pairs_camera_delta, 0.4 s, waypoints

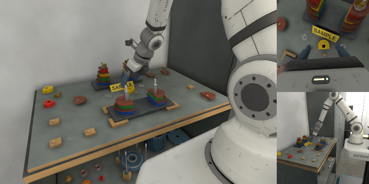R -38 -51 752, -39 65 65, 58 -37 72, 86. Base. Camera 372, -1 -89 -46

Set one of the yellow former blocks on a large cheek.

position x=-1 y=+6 z=+5 rotation rx=+0.0 ry=+0.9 rz=+0.7 | base forward=+0 left=+0 turn_left=+0.0
